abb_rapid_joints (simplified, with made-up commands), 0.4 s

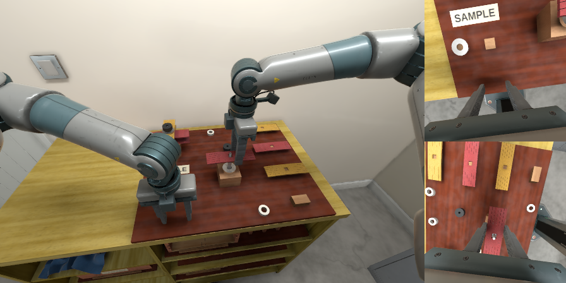R joints 111 35 -108 118 -77 77 -11, 519 -142 137, 0 0 -100, -100 0 0, 47. L joints 99 22 -105 137 -93 76 -66, 376 61 56, 0 0 -100, 0 -100 0, 60. Torso joints 696. Base. Camera 139 -11 557, 73 -10 -67, -13 -99 0
T_ROB_R: MoveAbsJ [111.4,34.8,-108.2,118.0,-77.4,77.3,-11.1], v10, fine, tool0;
T_ROB_R: g_MoveTo 47.2;
T_ROB_L: MoveAbsJ [99.4,22.2,-104.9,137.3,-92.7,76.1,-65.7], v10, fine, tool0;
T_ROB_L: g_MoveTo 59.6;
Set_torso [695.6];
Set_base [0.0,0.0,0.0];

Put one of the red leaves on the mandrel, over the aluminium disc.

T_ROB_R: MoveAbsJ [110.5,34.6,-108.6,118.1,-78.4,76.7,-10.7], v10, fine, tool0;
T_ROB_R: g_MoveTo 46.7;
Set_base [0.1,0.1,0.0];
